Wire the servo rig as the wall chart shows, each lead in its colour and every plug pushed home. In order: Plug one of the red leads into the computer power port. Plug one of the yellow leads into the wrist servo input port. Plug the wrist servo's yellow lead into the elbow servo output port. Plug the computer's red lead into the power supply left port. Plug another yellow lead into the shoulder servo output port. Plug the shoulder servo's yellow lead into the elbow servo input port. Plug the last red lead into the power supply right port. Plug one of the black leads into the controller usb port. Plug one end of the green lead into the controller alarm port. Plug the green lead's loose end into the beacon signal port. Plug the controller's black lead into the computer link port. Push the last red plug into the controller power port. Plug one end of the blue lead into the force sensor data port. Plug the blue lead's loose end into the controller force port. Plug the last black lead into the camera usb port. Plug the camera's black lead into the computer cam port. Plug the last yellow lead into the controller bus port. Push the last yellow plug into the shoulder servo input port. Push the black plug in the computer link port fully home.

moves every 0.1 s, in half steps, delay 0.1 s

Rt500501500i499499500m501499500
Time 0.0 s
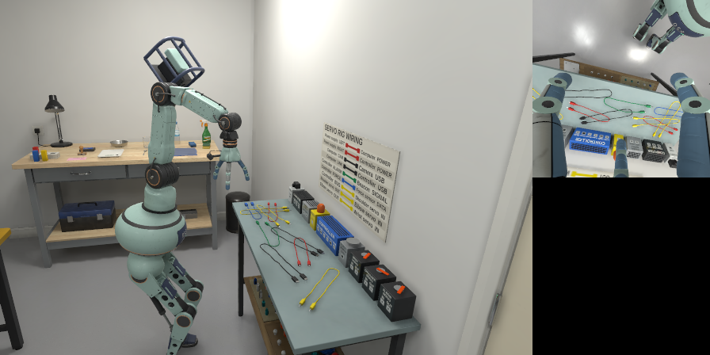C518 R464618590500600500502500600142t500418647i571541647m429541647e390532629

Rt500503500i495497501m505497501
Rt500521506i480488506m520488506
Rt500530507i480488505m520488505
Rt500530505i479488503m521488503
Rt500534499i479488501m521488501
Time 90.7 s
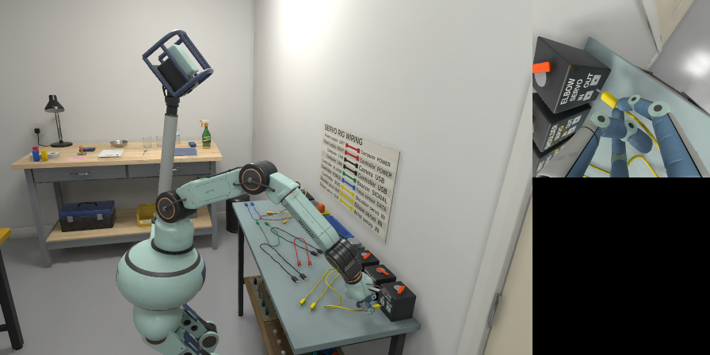C518 R590685474550586512417551479013t500528600i507498641m491499642e496585505

R516514505497508506500
R516512505497506506500
R516508505
R516502505
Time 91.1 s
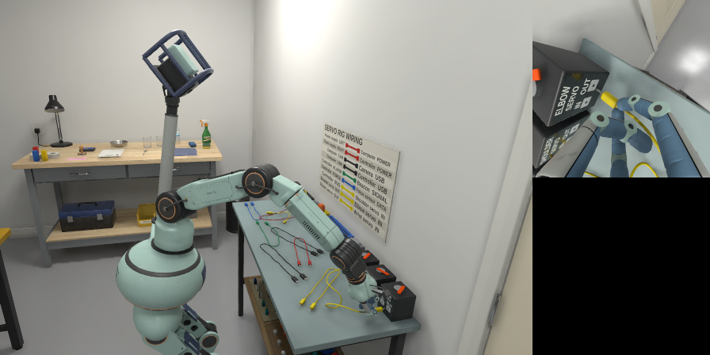C518 R593688475546588508413547482013t500528600i507498641m491499642e499588506

R515502503
R513500504
R508500503
hold
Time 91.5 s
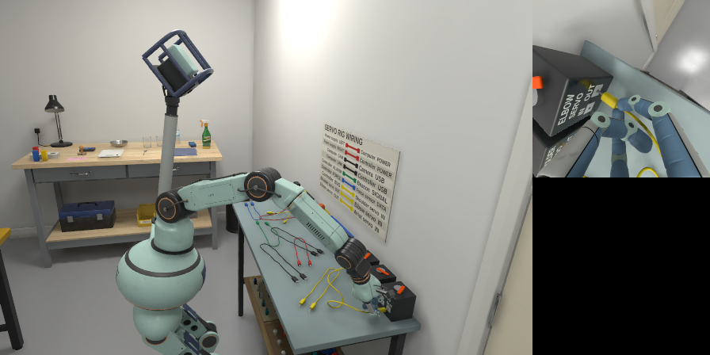C518 R596689476545589508413546482013t500528600i507499641m491500642e500591507

hold
hold
R507498501
R511498499
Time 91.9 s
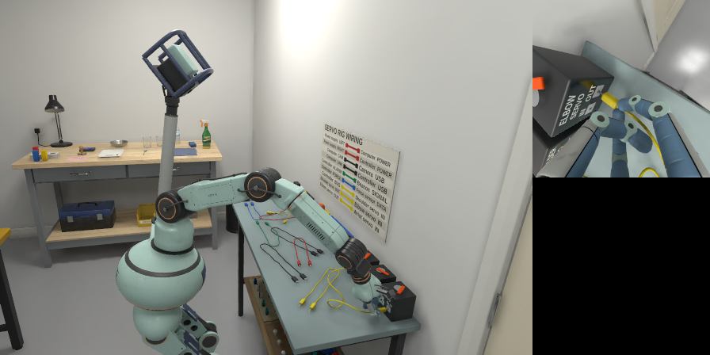C518 R596689476545589508413546482013t500528600i507499642m491501642e500591507

R512496501
R512494505
R508496507
R508500507
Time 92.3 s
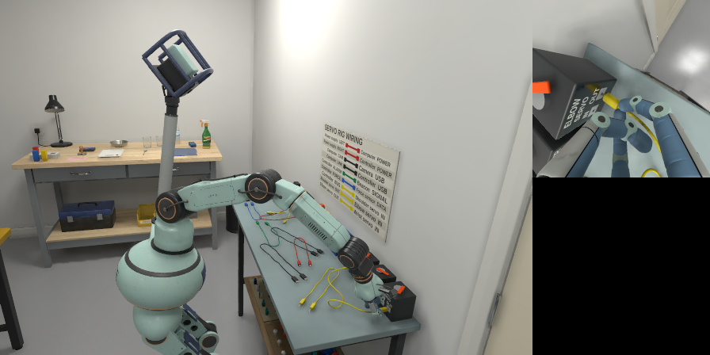C518 R598688476545589508413546482013t500527600i507501642m491503642e501593507

R512504505
R513506502
R513502500
R513498500t500501501
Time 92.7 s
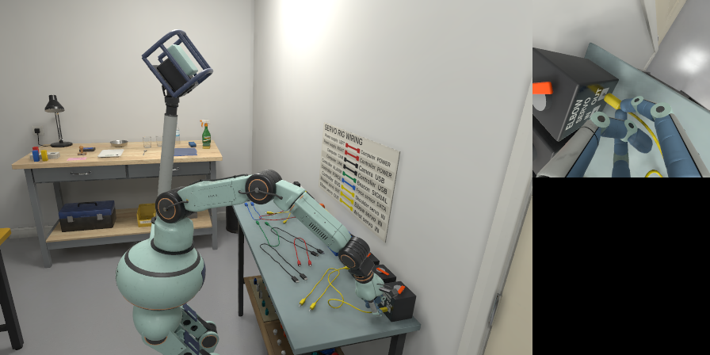C518 R598688477545589508413546482014t500528600i507503642m491505643e501594507

R514496502t500501502
R512496505i485493490m516491489
Ri486492490
R511502508m516489489
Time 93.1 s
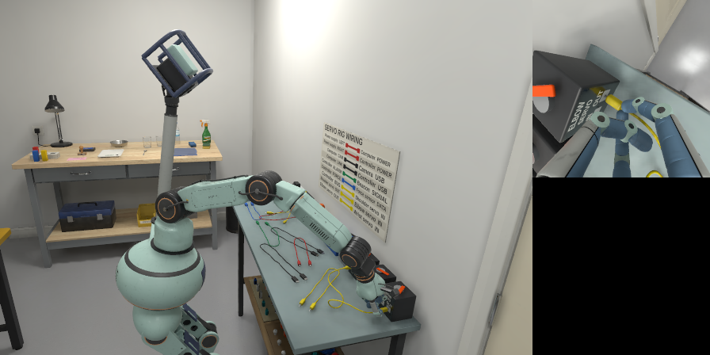C518 R599688476545589508413546482017t500529602i507505643m491507643e501594507

R513504507
R513504504
R509504500
R511502499
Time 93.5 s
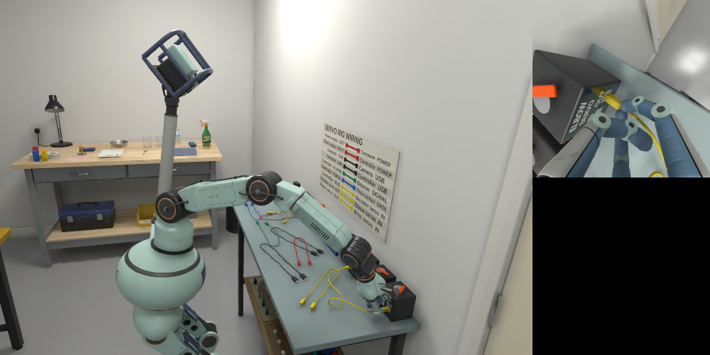C518 R600688477545589508413546482016t500529602i507504642m491505643e502595507

R513498500
R513496502
R512498505
R512502505
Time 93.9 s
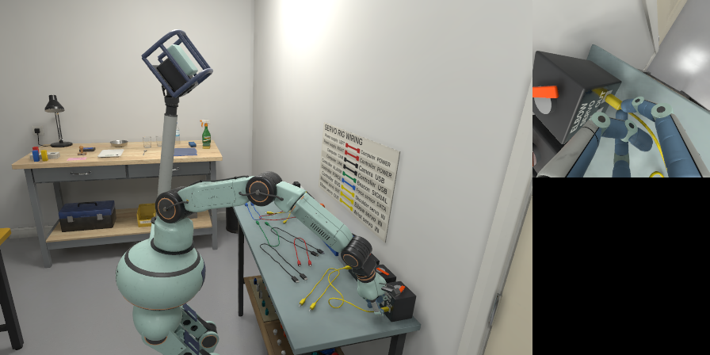C518 R600688477545589508413546482016t500529602i507505643m491506643e502595507

R512504505
R513506502
R514504502
R515502499
